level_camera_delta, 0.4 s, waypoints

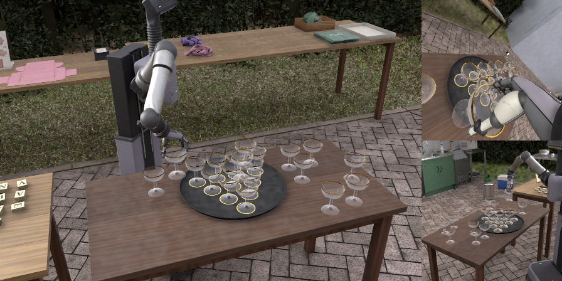R -164 803 1384, 0 100 0, 79 0 61, 80, tips 12 -11 103, 18 82 106, 3 83 105, -11 82 102. Base. Camera 1055, -1 48 88, 100 3 0

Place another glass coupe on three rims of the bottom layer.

R658486561500437499485t499530503i499485502m501491500r500495501 B500500500
